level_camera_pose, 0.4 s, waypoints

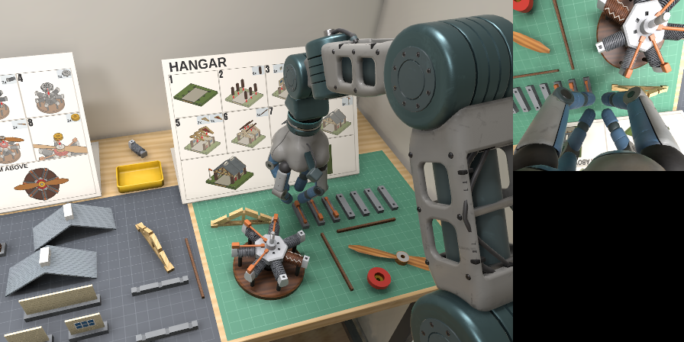R 104 601 591, 0 100 1, -80 0 60, 22, tips 0 -21 158, 20 0 157, 0 20 158, -21 0 158. Base. Camera 688, 3 68 73, 100 -5 0
R526650398500600501420500560022t500500500i500500500m500500500r500500500 B500500500

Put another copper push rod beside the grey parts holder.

R517645383500600500439500580022t500501500
